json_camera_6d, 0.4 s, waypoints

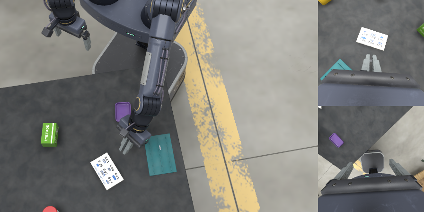R -296 -230 1339, -3 41 91, -88 -44 17, 110. L -122 152 1373, -39 70 60, -72 -64 27, 7. Camera 1383, 3 -41 -91
{"right": {"position": [-0.296, -0.230, 1.339], "rotation": [-0.468, 0.800, -0.375, -0.883, -0.438, 0.168], "gripper": 0.110}, "left": {"position": [-0.122, 0.152, 1.373], "rotation": [-0.569, 0.334, -0.751, -0.725, -0.636, 0.266], "gripper": 0.007}}

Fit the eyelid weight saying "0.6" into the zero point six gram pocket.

{"right": {"position": [-0.296, -0.230, 1.339], "rotation": [-0.468, 0.800, -0.376, -0.883, -0.438, 0.169], "gripper": 0.110}, "left": {"position": [-0.208, 0.192, 1.371], "rotation": [-0.654, 0.245, -0.716, -0.613, -0.725, 0.313], "gripper": 0.008}}
